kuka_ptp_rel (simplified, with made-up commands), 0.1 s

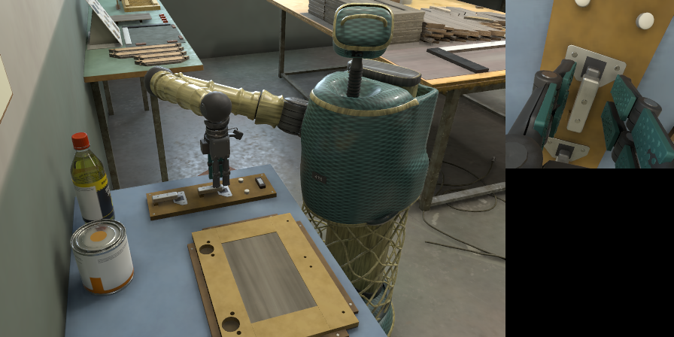R joints 110 51 95 128 112 98 -74, 526 -142 71, 1 -1 -100, 44 90 0, 39. Torso joints 515. Base. Camera 1223 708 778, -60 -60 -53, -71 71 0

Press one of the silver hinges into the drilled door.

PTP_REL {A1 -0.38, A2 -0.01, A3 -0.47, A4 0.30, A5 -0.62, A6 -0.53, A7 0.61}
